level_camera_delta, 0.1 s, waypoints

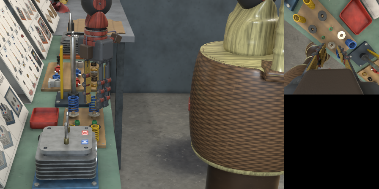R -115 464 1227, -1 100 0, -78 -1 62, 43. Camera 534, 2 34 94, 100 -5 0

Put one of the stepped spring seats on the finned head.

R500531500
